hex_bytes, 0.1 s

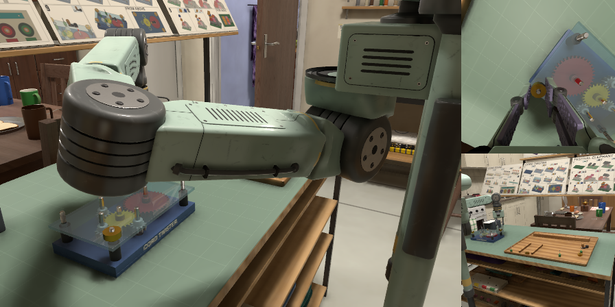R -190 304 696, 0 100 1, 17 1 -99, 25. Base. Camera 384, 0 36 93, 100 0 0

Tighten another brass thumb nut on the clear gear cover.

7FB7F6800801803859E06800800800
